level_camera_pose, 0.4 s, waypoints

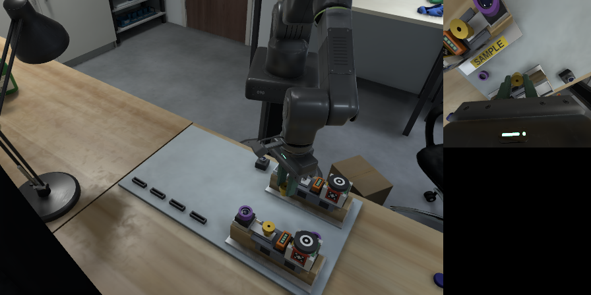R 162 575 517, -1 100 0, -45 0 89, 26. Base. Camera 1425, 1 66 75, 100 -2 0
R540644379499600500455500589026 B500500500

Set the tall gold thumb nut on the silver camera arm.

R543639381499600500404499529022
